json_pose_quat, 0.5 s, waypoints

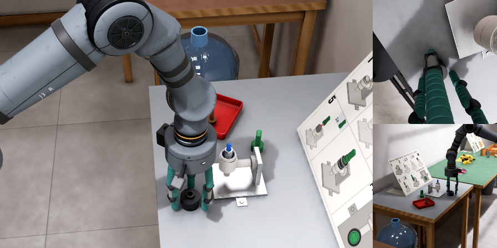R 558 60 22, 0 0 -100, 93 36 -1, 59. Camera 485 -597 936, 7 69 -72, 99 -11 -1
{"arm": {"position": [0.558, 0.060, 0.022], "rotation": [0.001, -0.565, -0.825, 0.003], "gripper": 0.059}}

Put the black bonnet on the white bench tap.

{"arm": {"position": [0.558, 0.060, 0.023], "rotation": [-0.004, -0.565, -0.825, 0.001], "gripper": 0.035}}
